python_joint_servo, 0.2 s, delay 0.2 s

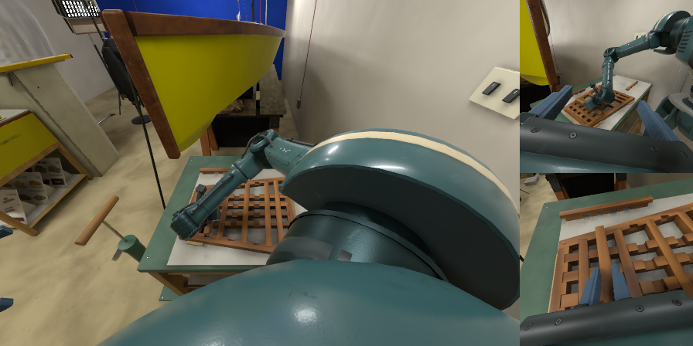R joints 65 34 -108 98 26 -100 -50, 469 -278 64, 42 -66 -62, -80 -60 10, 19. L joints 35 28 -18 89 -58 89 -77, 446 97 335, -25 -97 -7, -94 26 -21, 110. Torso joints 460. Base. Head -53 43. Camera 79 -66 613, 44 -58 -69, -80 -60 0
right.servo_j([1.137, 0.598, -1.882, 1.704, 0.447, -1.746, -0.876])
right.gripper.move(0.019)
left.servo_j([0.617, 0.484, -0.316, 1.545, -1.017, 1.560, -1.352])
left.gripper.move(0.110)
torso.move(0.460)
base.move(0.000, 0.000, 0.000)
head.move(-0.926, 0.758)

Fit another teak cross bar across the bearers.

right.servo_j([1.116, 0.584, -1.888, 1.670, 0.435, -1.726, -0.869])
right.gripper.move(0.000)
